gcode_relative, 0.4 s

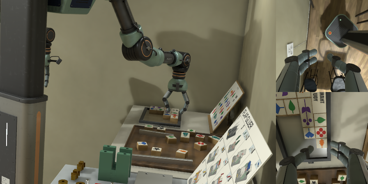R 526 -320 67, 0 0 -100, 46 -89 0, 43, tips 0 -30 146, 12 29 146, -12 29 146. L 221 230 118, 0 0 -100, -82 -58 0, 25, tips 0 22 145, 12 -21 146, -12 -21 146. Base. Camera -1198 -1247 560, 81 54 -21, 57 -82 9

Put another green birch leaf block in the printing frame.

T1 G91 G1 X-33.5 Y-17.7 Z10.4 A0.0 B0.1 C-8.8 S44.6
T1 M100 (thumb) 0.0 -0.9 0.0
T1 M100 (index) 0.0 1.2 0.1
T2 G91 G1 X0.3 Y0.0 Z-0.1 A0.0 B0.0 C0.0 S26.0
